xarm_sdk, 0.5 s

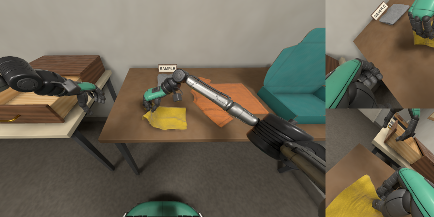R 534 60 61, 0 16 -99, 1 99 16, 0, tips 15 38 125, 19 52 126, 4 50 126, -13 47 122, -28 49 109. L 484 274 138, 1 1 -100, -97 26 -1, 52, tips 15 -14 124, 21 -81 125, 3 -81 125, -12 -81 121, -27 -83 109. Base. Head 0 36. Camera 163 0 452, 70 0 -72, 0 -100 0
right.set_servo_cartesian([534.1, 60.1, 60.9, 170.9, 0.1, 179.5])
right.set_gripper_position(0)
right.move_thumb(14.8, 37.6, 124.7)
right.move_index(19.2, 52.0, 125.8)
right.move_middle(4.2, 50.0, 125.5)
right.move_ring(-12.8, 47.3, 121.8)
right.move_little(-27.9, 49.3, 109.2)
left.set_servo_cartesian([483.6, 273.5, 138.4, -179.7, 0.4, -104.9])
left.set_gripper_position(461)
left.move_thumb(15.1, -13.6, 124.4)
left.move_index(21.4, -80.7, 125.1)
left.move_middle(3.5, -80.6, 125.3)
left.move_ring(-12.3, -80.8, 121.4)
left.move_little(-27.4, -83.1, 109.4)
base.move(0.0, 0.0, 0.0)
head.move(-0.1, 35.6)

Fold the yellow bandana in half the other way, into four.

right.set_servo_cartesian([534.9, 35.0, 71.8, 163.9, 0.2, 179.4])
right.move_thumb(18.6, 67.9, 110.8)
right.move_index(19.6, 34.3, 117.7)
right.move_middle(4.3, 41.9, 121.5)
right.move_ring(-12.7, 47.1, 121.8)
right.move_little(-27.8, 49.5, 109.2)
left.set_servo_cartesian([483.7, 273.3, 138.4, -179.7, 0.5, -104.9])
left.set_gripper_position(465)
left.move_thumb(15.1, -13.4, 124.1)
left.move_index(21.4, -80.9, 125.1)
left.move_ring(-12.2, -80.9, 121.4)
left.move_little(-27.0, -83.1, 109.2)
base.move(0.0, -0.1, 0.0)
